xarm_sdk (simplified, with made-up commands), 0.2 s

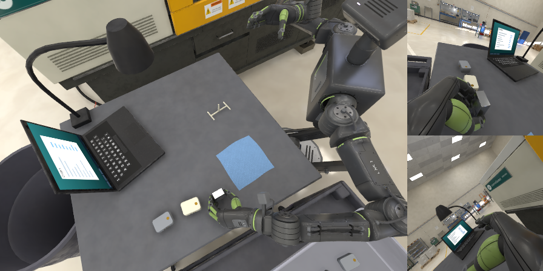R 350 12 1287, 25 96 -10, 95 -22 24, 96, tips 15 -12 123, 21 106 124, 4 106 125, -13 107 122, -28 104 102. L 366 583 1075, 56 -56 -61, -71 -71 0, 31, tips 15 -24 124, 21 -70 125, 4 -70 125, -12 -66 122, -28 -68 109. Camera 313 684 1746, 23 -40 -89, -95 -31 -11
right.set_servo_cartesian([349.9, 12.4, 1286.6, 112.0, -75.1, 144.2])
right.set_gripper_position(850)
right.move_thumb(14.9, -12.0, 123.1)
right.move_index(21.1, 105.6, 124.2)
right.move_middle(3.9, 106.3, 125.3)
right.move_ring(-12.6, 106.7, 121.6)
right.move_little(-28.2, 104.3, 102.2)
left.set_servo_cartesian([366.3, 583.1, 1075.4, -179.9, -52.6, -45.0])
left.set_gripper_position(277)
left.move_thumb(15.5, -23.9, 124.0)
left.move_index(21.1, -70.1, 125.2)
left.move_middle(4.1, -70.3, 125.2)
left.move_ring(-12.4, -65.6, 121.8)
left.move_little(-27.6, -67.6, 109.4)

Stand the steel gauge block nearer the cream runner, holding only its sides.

right.set_servo_cartesian([350.0, 12.5, 1286.6, 111.8, -75.1, 144.4])
left.set_servo_cartesian([367.3, 581.4, 1083.5, -179.5, -52.7, -45.5])
left.set_gripper_position(138)
left.move_thumb(16.6, -38.6, 120.4)
left.move_index(21.1, -61.9, 123.3)
left.move_middle(4.2, -64.9, 124.4)
left.move_ring(-12.4, -65.2, 121.7)
left.move_little(-27.6, -67.0, 109.4)
